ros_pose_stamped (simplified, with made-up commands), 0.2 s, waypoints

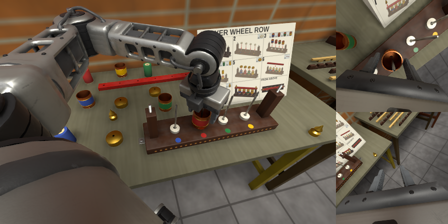R 413 -339 1017, 70 10 -71, 15 -99 0, 43. L 401 155 848, 26 -1 -97, -2 -100 0, 65. Base. Head 38 47. Camera 103 50 1169, 54 43 -73, 62 -78 0
right_pose: {position: {x: 0.4133, y: -0.3389, z: 1.0173}, orientation: {x: -0.921, y: -0.068, z: -0.382, w: 0.028}}
right_gripper: {position: 0.0435}
left_pose: {position: {x: 0.4010, y: 0.1546, z: 0.8481}, orientation: {x: 0.991, y: -0.012, z: 0.132, w: 0.002}}
left_gripper: {position: 0.0648}
base: {forward: 0.0000, left: 0.0000, turn_left: 0.000}
head: {pan: 0.668, tilt: 0.812}

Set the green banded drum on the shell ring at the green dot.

right_pose: {position: {x: 0.4134, y: -0.3380, z: 1.0169}, orientation: {x: -0.921, y: -0.068, z: -0.382, w: 0.028}}
left_pose: {position: {x: 0.4089, y: 0.1607, z: 0.8869}, orientation: {x: 0.991, y: -0.013, z: 0.132, w: 0.002}}
